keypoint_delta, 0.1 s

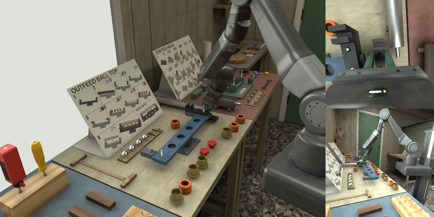R 173 602 1148, -28 94 19, 56 0 83, 29. Base. Camera 633, -2 44 90, 100 4 0

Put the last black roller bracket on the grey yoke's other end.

R498459497507500509496500493
